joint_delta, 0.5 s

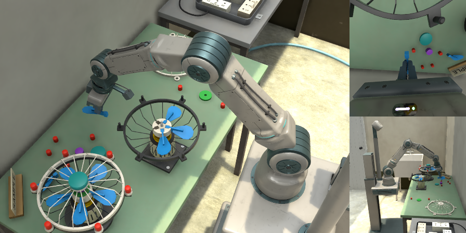R joints -12 35 -18 91 17 42 -16, 666 1 141, 25 1 -97, -6 100 0, 3. Torso joints 481. Base. Camera 97 746 1199, 24 -59 -77, -93 -37 0

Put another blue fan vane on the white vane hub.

R378323392701411478723498 B500500500
